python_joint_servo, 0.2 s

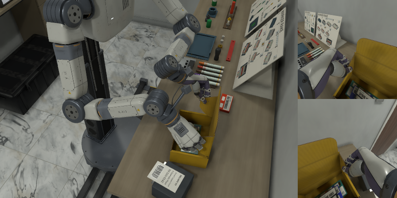R joints 12 20 -9 107 13 -67 60, 602 -225 176, 32 45 -83, 84 -55 3, 0, tips 19 37 124, 21 56 127, 5 48 123, -12 46 120, -28 49 109. L joints 49 3 -79 92 -1 -114 147, 542 -33 176, 54 -18 -83, -37 -93 -4, 0, tips 19 -39 124, 20 -58 127, 4 -50 124, -13 -47 121, -28 -49 109. Torso joints 818. Base. Camera 720 -780 986, -34 58 -74, 86 51 0
right.servo_j([0.211, 0.348, -0.158, 1.874, 0.219, -1.163, 1.040])
right.gripper.move(0.000)
right.move_thumb(0.019, 0.037, 0.124)
right.move_index(0.021, 0.056, 0.127)
right.move_middle(0.005, 0.048, 0.123)
right.move_ring(-0.012, 0.046, 0.120)
right.move_little(-0.028, 0.049, 0.109)
left.servo_j([0.850, 0.050, -1.378, 1.598, -0.023, -1.984, 2.567])
left.gripper.move(0.000)
left.move_thumb(0.019, -0.039, 0.124)
left.move_index(0.020, -0.058, 0.127)
left.move_middle(0.004, -0.050, 0.124)
left.move_ring(-0.013, -0.047, 0.121)
left.move_little(-0.028, -0.049, 0.109)
torso.move(0.818)
base.move(0.000, 0.000, 0.000)

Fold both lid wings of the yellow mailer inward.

right.servo_j([0.086, 0.351, -0.131, 1.907, 0.219, -0.996, 1.039])
right.move_thumb(0.015, 0.048, 0.120)
right.move_index(0.020, 0.042, 0.122)
right.move_ring(-0.012, 0.046, 0.121)
left.servo_j([0.807, 0.032, -1.459, 1.588, -0.124, -1.976, 2.624])
left.move_thumb(0.014, -0.049, 0.120)
left.move_index(0.020, -0.043, 0.122)
left.move_little(-0.028, -0.050, 0.109)
